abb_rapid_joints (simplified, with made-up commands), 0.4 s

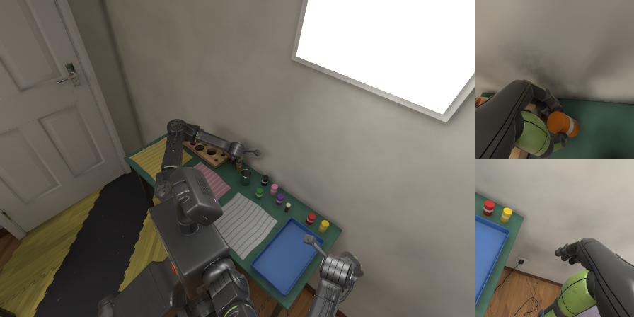R joints 31 119 2 118 114 -73 27, 338 -371 255, 0 0 -100, 100 0 0, 96, tips 15 -12 123, 21 106 124, 4 106 125, -13 107 122, -28 104 102. L joints 112 60 -111 118 -117 96 -71, 462 331 50, 0 1 -100, -60 -80 -1, 25, tips 14 -25 124, 24 -67 126, 6 -65 125, -10 -40 61, -21 -40 54. Torso joints 237. Base. Camera -120 -431 1076, 42 55 -72, 83 -56 5
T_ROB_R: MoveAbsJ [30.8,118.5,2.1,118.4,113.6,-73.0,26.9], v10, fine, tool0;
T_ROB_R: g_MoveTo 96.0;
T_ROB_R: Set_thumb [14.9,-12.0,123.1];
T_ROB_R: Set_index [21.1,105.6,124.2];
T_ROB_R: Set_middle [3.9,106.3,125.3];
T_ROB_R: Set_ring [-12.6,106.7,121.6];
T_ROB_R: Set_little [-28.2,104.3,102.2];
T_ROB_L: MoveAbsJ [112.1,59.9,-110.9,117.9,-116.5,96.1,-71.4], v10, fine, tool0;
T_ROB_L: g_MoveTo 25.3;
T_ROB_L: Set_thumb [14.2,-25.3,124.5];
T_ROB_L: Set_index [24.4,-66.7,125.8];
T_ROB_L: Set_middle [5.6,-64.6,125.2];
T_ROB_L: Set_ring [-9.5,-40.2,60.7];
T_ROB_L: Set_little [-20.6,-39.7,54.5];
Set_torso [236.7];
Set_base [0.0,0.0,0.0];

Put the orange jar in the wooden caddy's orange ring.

T_ROB_L: MoveAbsJ [113.0,59.9,-110.3,117.7,-115.6,96.9,-72.1], v30, fine, tool0;
T_ROB_L: g_MoveTo 10.4;
T_ROB_L: Set_thumb [16.3,-35.2,122.2];
T_ROB_L: Set_index [22.4,-59.7,123.8];
T_ROB_L: Set_middle [5.7,-60.5,123.2];
T_ROB_L: Set_ring [-9.5,-41.1,56.7];
T_ROB_L: Set_little [-20.9,-40.5,51.9];
Set_base [0.0,-0.3,0.0];
